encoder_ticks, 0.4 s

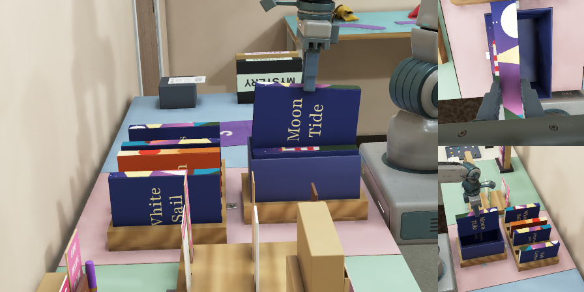R joints -26 -17 2 129 -2 63 28, 325 124 1062, 9 0 -100, 2 -100 0, 26. Torso joints 459. Camera 459 1358 1379, 3 -94 -33, -100 -2 -4
1756,1853,2072,3521,2020,2761,2361,26,459

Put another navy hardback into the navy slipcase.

1759,1921,2062,3556,2035,2693,2343,0,460
